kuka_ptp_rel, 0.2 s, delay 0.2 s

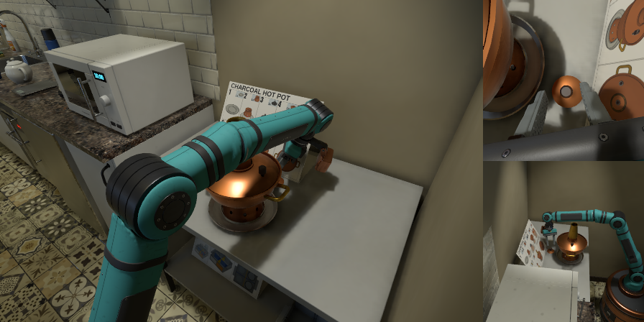R joints -7 25 77 25 92 59, 834 185 87, -28 39 -88, 82 58 -1, 46. Base. Camera 258 -333 666, 51 63 -58, 76 -65 -5

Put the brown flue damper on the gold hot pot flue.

; hold
